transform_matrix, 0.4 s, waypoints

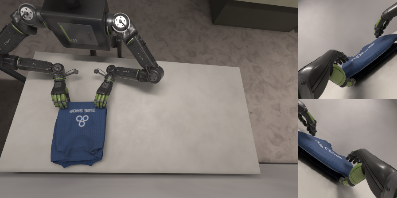R 415 -111 862, 73 20 -65, 63 16 76, 65, tips 15 7 124, 21 87 125, 4 87 126, -13 87 122, -28 89 109. L 401 88 862, 74 -17 -65, -63 17 -76, 66, tips 15 -6 124, 21 -87 125, 4 -87 125, -12 -88 122, -27 -89 109. Base. Camera 644 323 1740, -31 9 -95, -3 99 10
right matrix: -0.258 0.627 0.735 0.415 0.966 0.165 0.199 -0.111 0.004 0.761 -0.648 0.862; gripper: 0.065; thumb: 0.015 0.007 0.124; index: 0.021 0.087 0.125; middle: 0.004 0.087 0.126; ring: -0.013 0.087 0.122; little: -0.028 0.089 0.109
left matrix: -0.239 -0.633 0.737 0.401 -0.971 0.166 -0.173 0.088 -0.013 -0.756 -0.654 0.862; gripper: 0.066; thumb: 0.015 -0.006 0.124; index: 0.021 -0.087 0.125; middle: 0.004 -0.087 0.125; ring: -0.012 -0.088 0.122; little: -0.027 -0.089 0.109
base: 0.000 0.000 0.000

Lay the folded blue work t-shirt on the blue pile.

right matrix: -0.258 0.627 0.735 0.415 0.966 0.164 0.199 -0.110 0.004 0.761 -0.648 0.863; ring: -0.013 0.088 0.121; little: -0.028 0.090 0.109
left matrix: -0.239 -0.633 0.737 0.401 -0.971 0.165 -0.173 0.087 -0.013 -0.756 -0.654 0.863; thumb: 0.015 -0.007 0.124; ring: -0.012 -0.087 0.122; little: -0.027 -0.090 0.109
